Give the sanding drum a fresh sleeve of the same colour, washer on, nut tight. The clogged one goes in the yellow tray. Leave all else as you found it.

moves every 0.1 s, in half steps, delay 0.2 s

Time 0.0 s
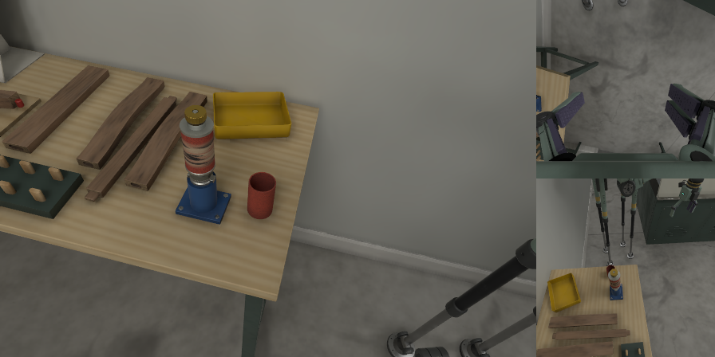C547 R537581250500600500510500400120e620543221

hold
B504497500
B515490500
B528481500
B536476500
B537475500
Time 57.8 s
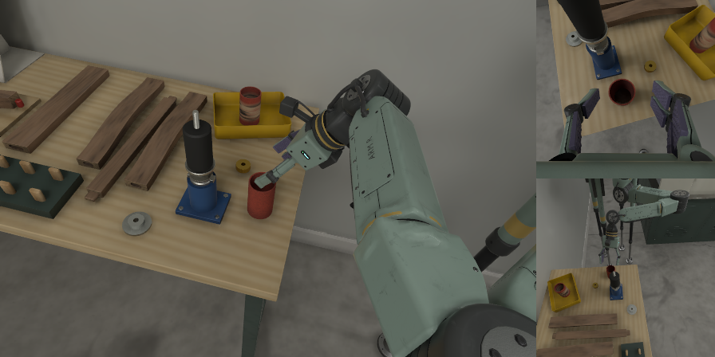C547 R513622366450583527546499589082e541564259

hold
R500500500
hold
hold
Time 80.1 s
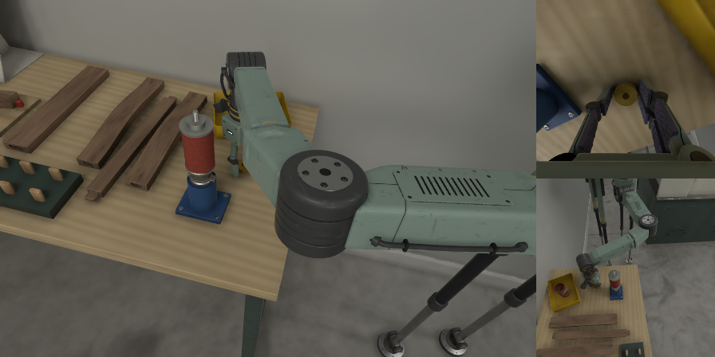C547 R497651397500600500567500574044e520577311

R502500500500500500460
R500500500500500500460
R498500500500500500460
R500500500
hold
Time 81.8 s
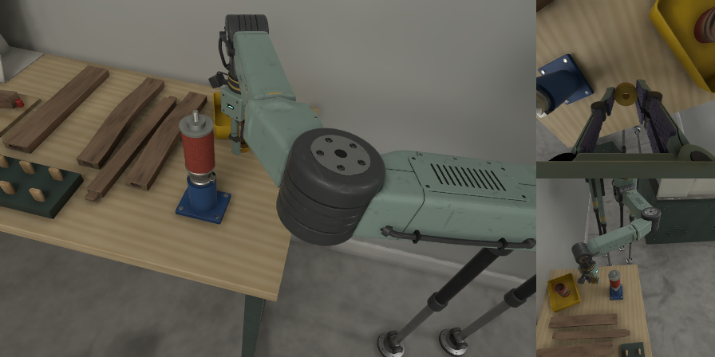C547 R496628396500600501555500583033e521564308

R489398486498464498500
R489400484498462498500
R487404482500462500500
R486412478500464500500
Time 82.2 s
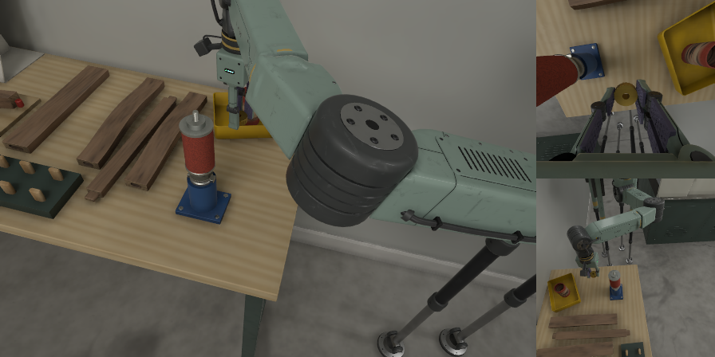C547 R494609393500600500533500594033e523555307

R481422473500464500500
R474434466500462500500
R463454450500464500500
R454470435498464500500
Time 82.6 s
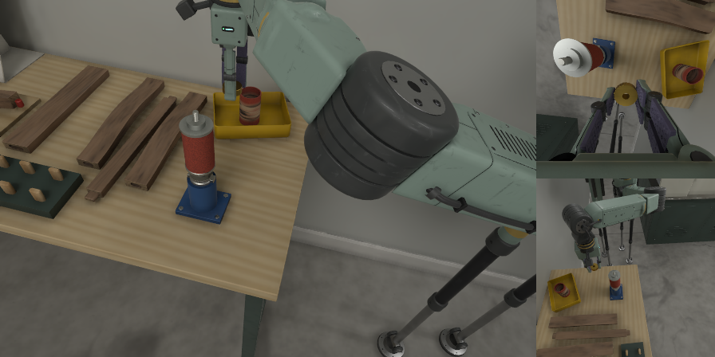C547 R491589388500600500505500600033e527545306

R451486429498464500500e504500467
R455502437500470500500e501508469
R468518457500480500500
R484526478
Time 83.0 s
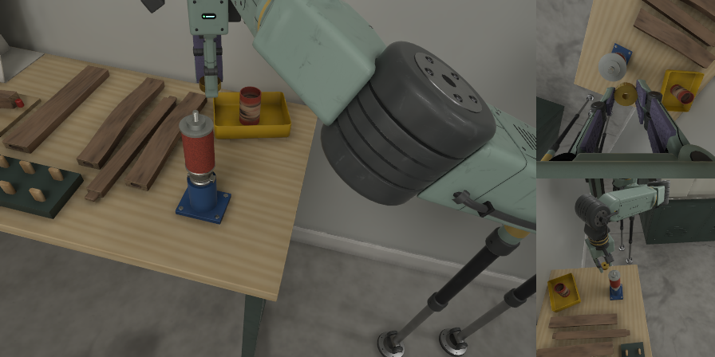C547 R482582375500600500478500598033e529542301

R495518493
R500506498
hold
hold
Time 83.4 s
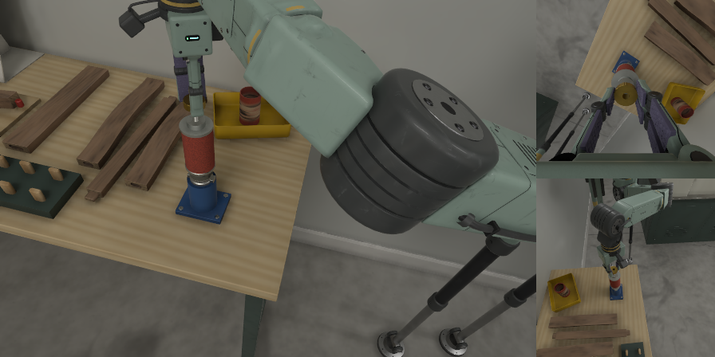C547 R477586369500600500469500595033e528544297

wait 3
R500502500
R500504500
R500510500
R500516500
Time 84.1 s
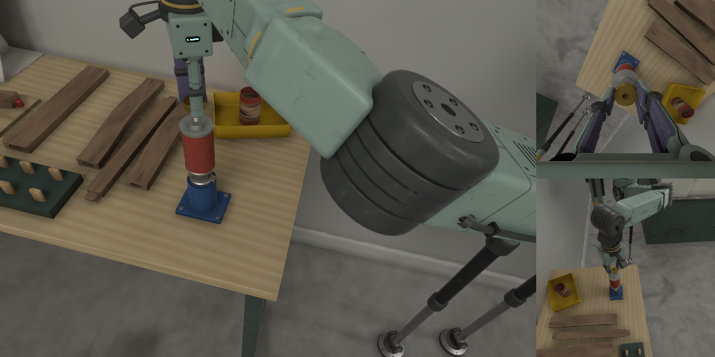C547 R477586369500600500470500595033e528544297

R500518500
R500516500
R500510500
hold
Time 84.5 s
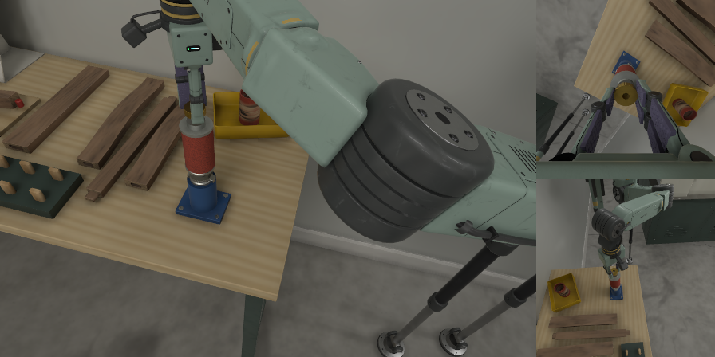C547 R477590369500600500470500595033e528545296

hold
R500502500500542500500
R498504500500586500500
R498504500500604500500
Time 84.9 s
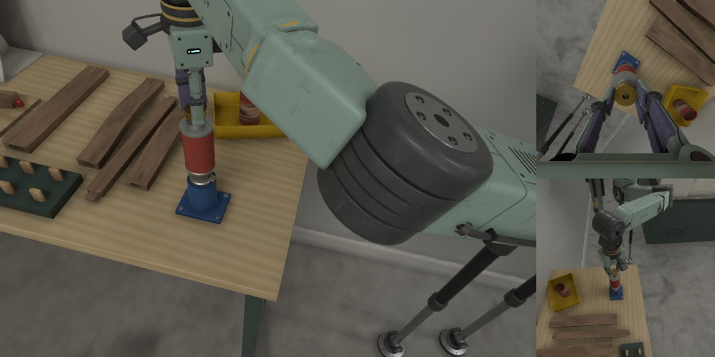C547 R477590369500600500481500598033e528546296

R498504500500606500500
R500504500500604500500
R500504500500606500500
R500504500500604500500
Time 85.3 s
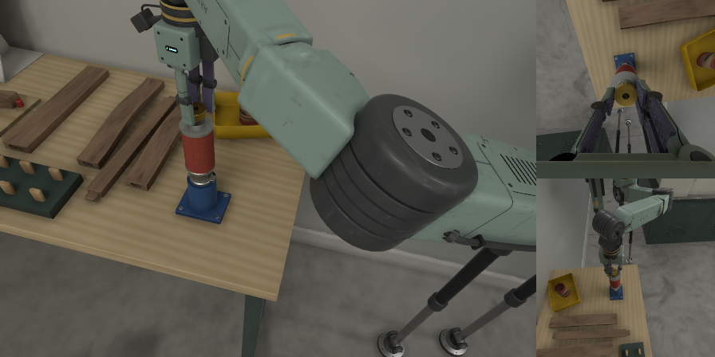C547 R477590369500600500547500588033e527549296

R500504500500606500500
R500504500500604500500
R500504502500604500500e500498500
R500504500500606500500
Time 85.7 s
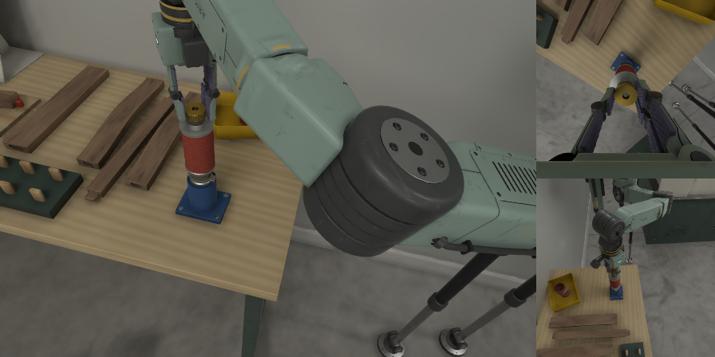C547 R477590369500600500595500530033e526552296

R500504500500604500500
R500504500500606500500
R500504500500604500500
R500504500500604500500e504488499
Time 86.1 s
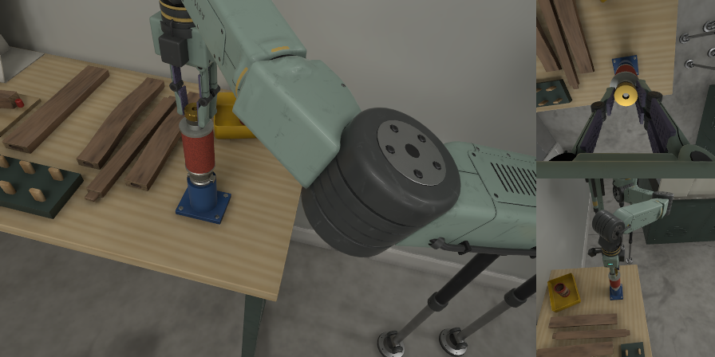C547 R477590369500600500589500454033e526552296

R500504500500604500500
R500504500500604500500
R500502500500606500500
R500502500500606500500
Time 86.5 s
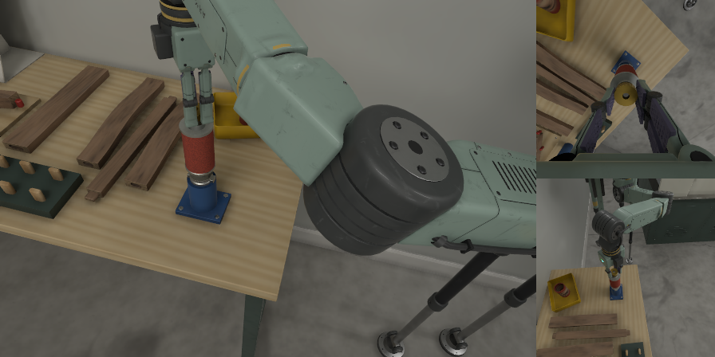C547 R477590369500600500531500405033e526552296

R500504500500604500500
R500504500500604500500
R500502500500598500500
R500502498500562500500
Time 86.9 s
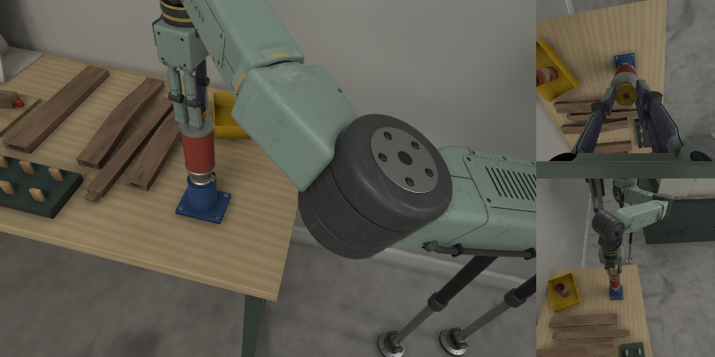C547 R477590369500600500455500411033e525554297

hold
hold
hold
R500502500500494500510
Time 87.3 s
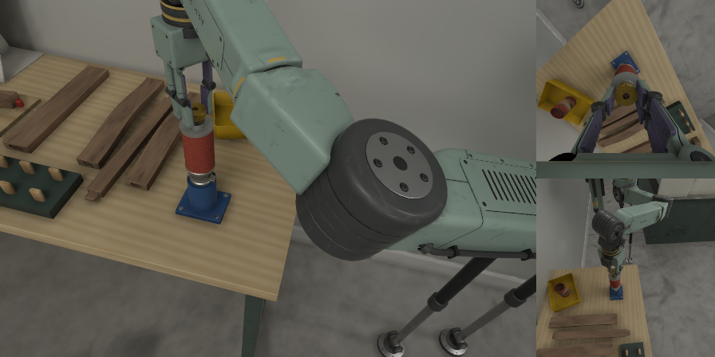C547 R477590369500600500425500433033e525555297

R500502500500482500509
R500500500500446500500
R500498500500410500500e510468496
R500498500500394500500e513458496
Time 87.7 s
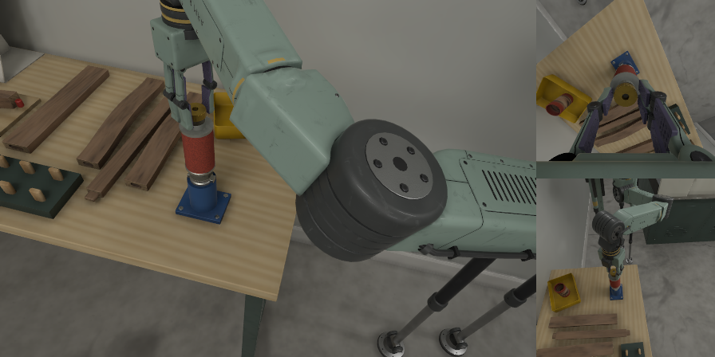C547 R477591369500600500434500425042e525555297

R500498500500392500500
R500500500500388500500
R500500500502390500500
R500500500500392500500
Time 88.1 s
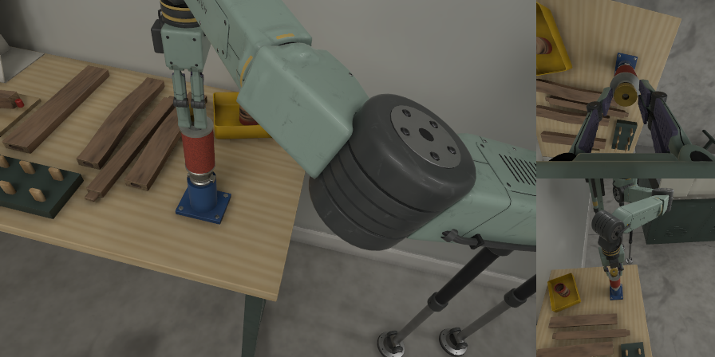C547 R477591369500600500507500400042e527549296

R500498500500390500500e502492500
R498498502500390500500
R500502500500392500500
R500500500500390500500
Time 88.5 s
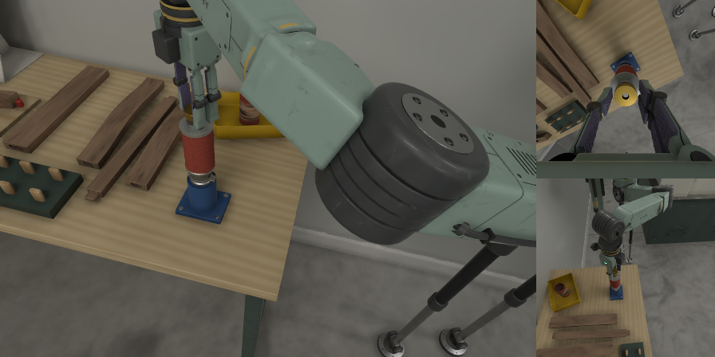C547 R477590369500600500584500446042e528546296

R500498500500390500500
R500500500500390500500
R500500500500388500500
R500500498500390500500e506488501
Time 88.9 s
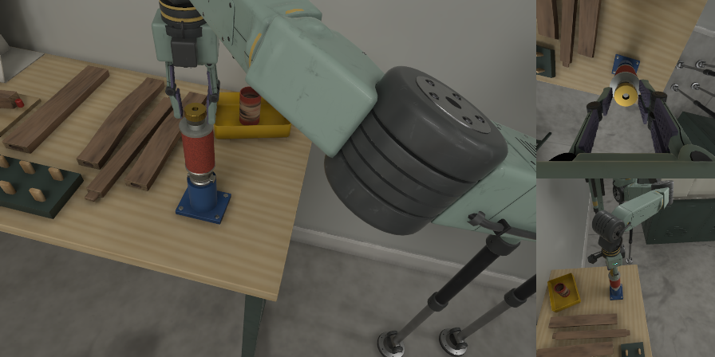C547 R477590369500600500597500524042e529542296

R500500500500392500500e498508498
R500500500500392500500
R500500500500388500500e500500500
R500498500500390500500e496508499
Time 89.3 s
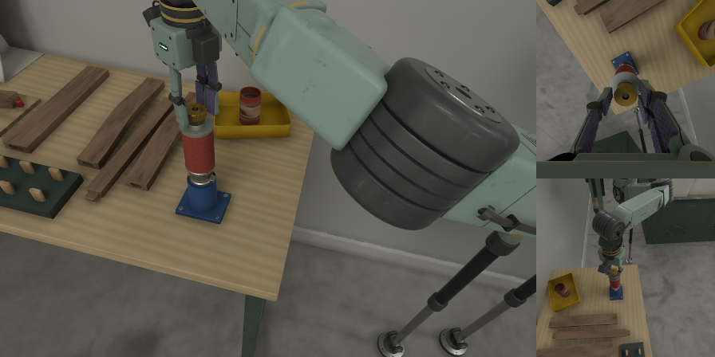C547 R477590369500600500556500583042e530541296

R500500500500388500500
R500502500500390500500e502494502
R502500500500392500500e498506500
R500498500500392500500
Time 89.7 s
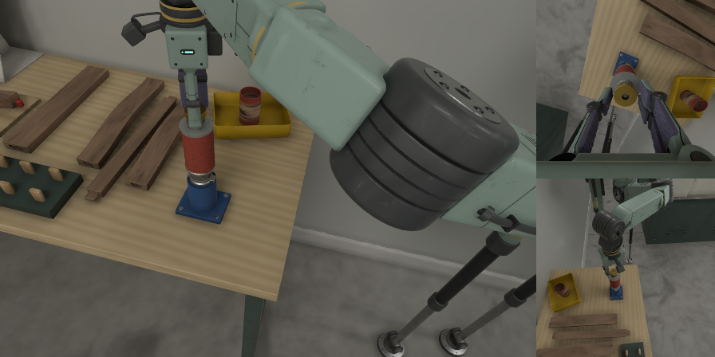C547 R477590369500600500476500597042e530541296

R500500500500390500500e498502500
R500500500500390500500e496506501
R500500500500390498500
R500500500500390498500
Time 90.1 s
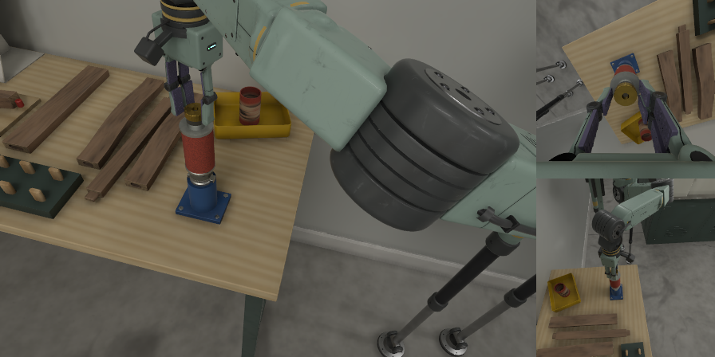C547 R477590369500600500413500549042e530541296

R500500500500398500460
R500500500500442500460
R500500500500494500460
R500500500500550500461
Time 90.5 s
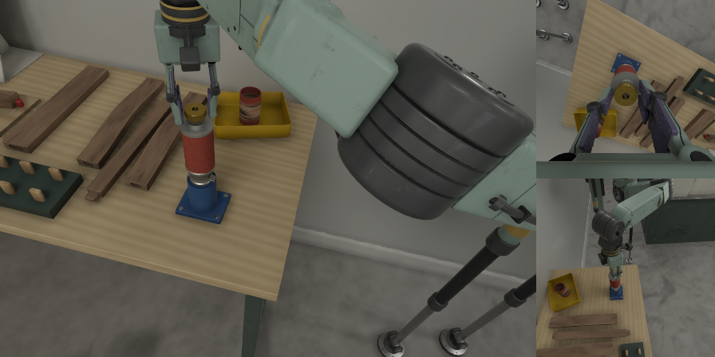C547 R477590369500600500403500474039e531538297

R500500500500590500500
R500500500500608500500
R498500500502612500500
R498500500502610500500
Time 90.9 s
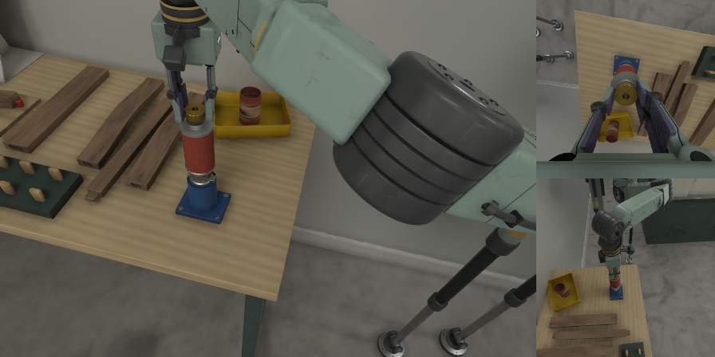C547 R477590369500600500402500519033e530540297

R498500500500610502500
R498500500500608502500
R498500500500610500500
R498500500500612500500
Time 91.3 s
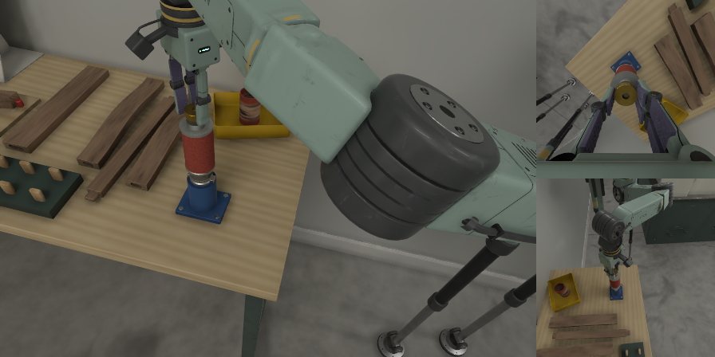C547 R477590369500600500447500585033e528544296

R498500500502612500500
R500500500502608500500
R500500500500610500500
R500500500502610500500
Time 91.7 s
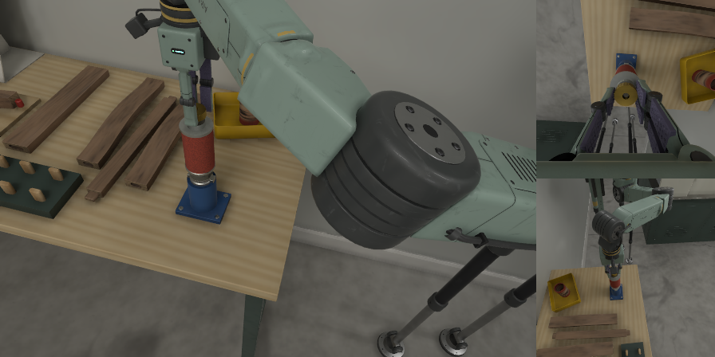C547 R477591369500600500527500596033e527548296

R500500502502608500500
R500500500500610500500
R500500500500610500500e500500500
R500500500500612500500
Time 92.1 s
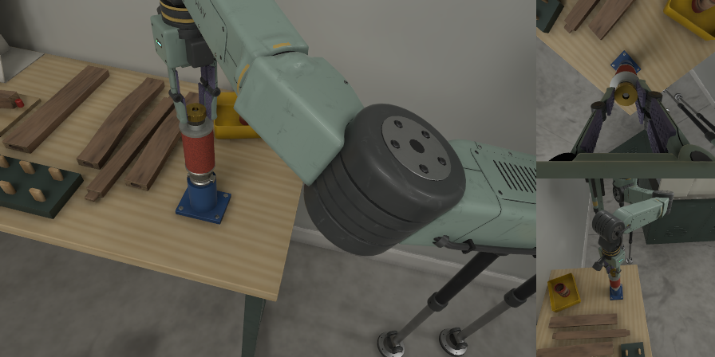C547 R477591369500600500593500536033e526552296

R500500500500608500500
R500500500500610500500
R500500500500612500500e500500500
R500500500500610500500e504486499
